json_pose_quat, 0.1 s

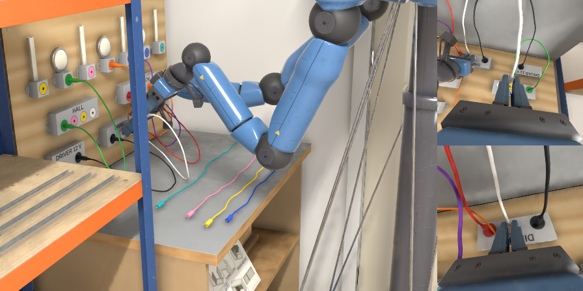R 784 -35 112, 69 0 -73, 0 100 0, 11. L 612 146 242, 71 0 -70, 0 100 0, 11. Base. Camera -215 1583 690, 37 -87 -32, -92 -39 -2
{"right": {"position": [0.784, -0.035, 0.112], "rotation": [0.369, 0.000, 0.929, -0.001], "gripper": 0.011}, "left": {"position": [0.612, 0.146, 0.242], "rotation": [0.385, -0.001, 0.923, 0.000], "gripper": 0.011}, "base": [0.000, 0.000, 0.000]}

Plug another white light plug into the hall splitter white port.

{"right": {"position": [0.783, -0.035, 0.113], "rotation": [0.371, 0.000, 0.929, -0.001], "gripper": 0.024}, "left": {"position": [0.612, 0.145, 0.242], "gripper": 0.000}}
